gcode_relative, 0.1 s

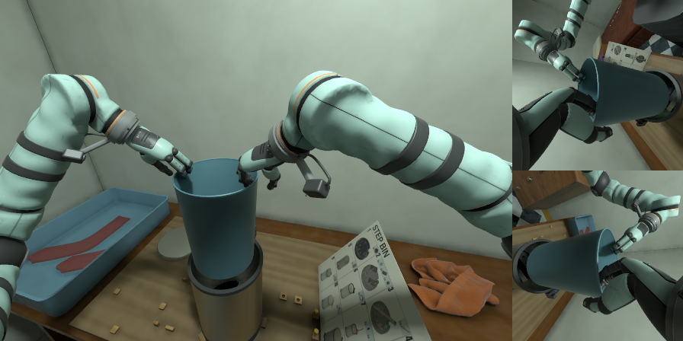R 434 109 1310, 51 1 -86, 0 100 1, 24, tips 12 21 105, 18 58 106, 3 58 105. L 435 302 1311, 50 -1 -87, 0 100 -1, 24, tips 13 -21 105, 18 -58 105, 4 -57 105. Base. Camera 103 27 1507, 87 24 -44, 26 -96 -1

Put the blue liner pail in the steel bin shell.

T1 G91 G1 X0.2 Y0.1 Z-0.9 A0.0 B0.0 C0.0 S8.6
T2 G91 G1 X0.1 Y0.1 Z-1.0 A0.0 B0.0 C0.0 S8.3
